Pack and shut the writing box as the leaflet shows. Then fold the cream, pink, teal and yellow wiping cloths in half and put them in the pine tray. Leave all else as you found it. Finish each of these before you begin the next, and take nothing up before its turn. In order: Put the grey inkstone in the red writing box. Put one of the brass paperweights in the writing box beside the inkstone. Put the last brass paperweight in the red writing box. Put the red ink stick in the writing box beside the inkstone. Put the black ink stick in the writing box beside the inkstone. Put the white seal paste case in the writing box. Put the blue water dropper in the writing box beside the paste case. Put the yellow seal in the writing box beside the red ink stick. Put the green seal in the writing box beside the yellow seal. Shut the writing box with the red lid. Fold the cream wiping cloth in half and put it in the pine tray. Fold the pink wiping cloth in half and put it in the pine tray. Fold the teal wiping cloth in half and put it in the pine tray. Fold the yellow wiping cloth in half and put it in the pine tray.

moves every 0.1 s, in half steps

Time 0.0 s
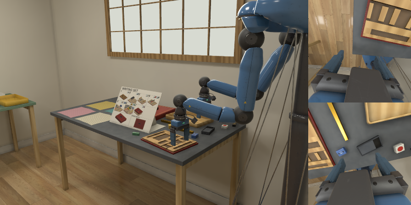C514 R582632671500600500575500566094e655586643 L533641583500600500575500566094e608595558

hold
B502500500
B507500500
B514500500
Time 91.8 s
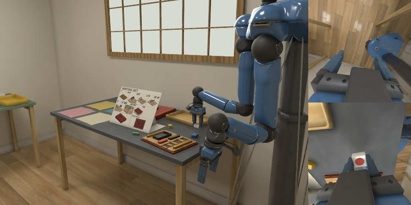C514 R569648665501600500574500433039e632604618 L550635483488599510559500580094e620603520

R433502427498508502500
R433500427498506502500
R431500427498506500500
R431502427498508500500
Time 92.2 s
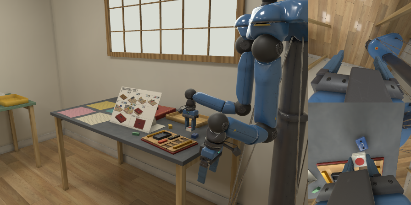C514 R555648649501600500571499429039e628604621 L550635483488599510559500580094e620603520

R431500427500508502500
R431500427500508502500
R433504429498506500500
R445518441498504500500
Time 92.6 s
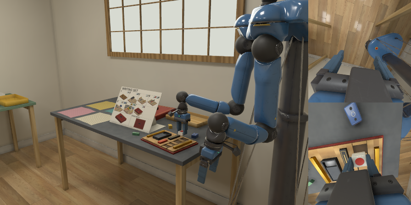C514 R540648633501600500567500425039e618603622 L550635483488599510559500581094e620603520

R460530458500504502500
R478530478
R494524494
R500514500498500500500
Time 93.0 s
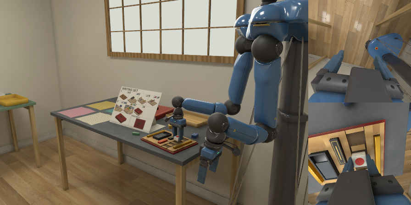C514 R535655627500600500565500424039e614603622 L550635483488599510559499580094e620603520

hold
hold
hold
hold
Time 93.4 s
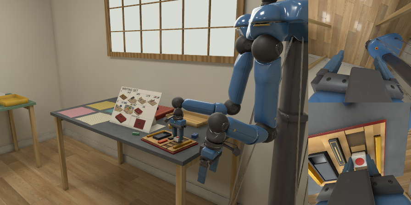C514 R535655627500600499565499424039e614603622 L550635483488599510559499580094e620603520

hold
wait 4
R500500498
R500502498
R500504498
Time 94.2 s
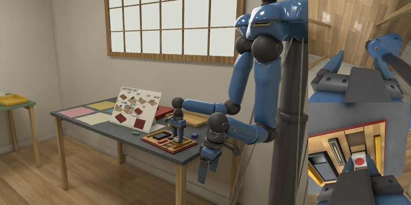C514 R535656627500600499565499424039e614603622 L550635483488599510559499580094e620603520

R500504500
R500504500
R500504500
R500506500
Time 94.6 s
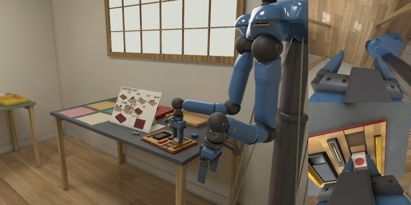C514 R535657627500600499565499424039e614603622 L550635483488599510559499580094e620603520

hold
R502504500
R502504500
R500506500
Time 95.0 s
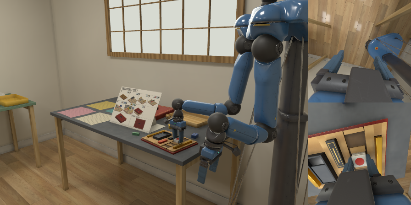C514 R535658627500600499565499424039e614603622 L550635483488599510559499580094e620603520

hold
hold
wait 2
R500502500500500500510
R500502500500500500508
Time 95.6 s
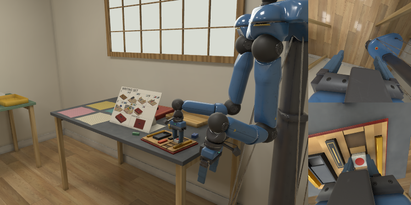C514 R535658627500600500565500424039e614603622 L550635483488599510559500580094e620603520

hold
hold
hold
hold
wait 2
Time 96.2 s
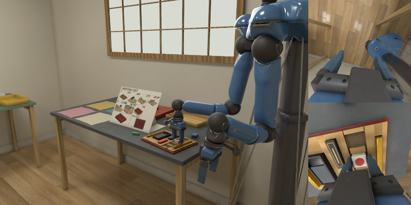C514 R535659627500600500565499424047e614603622 L550635483488599510559499580094e620603520

R500490500
R500480500
R504464502
R510454508500500500509
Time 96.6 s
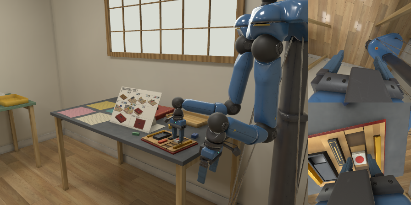C514 R535656627500600500565499424047e614603622 L550635483488599510559499580094e620603520

R528462526500494500500
R546476542500486500500
R557490549500484500500
R559498551500484500500
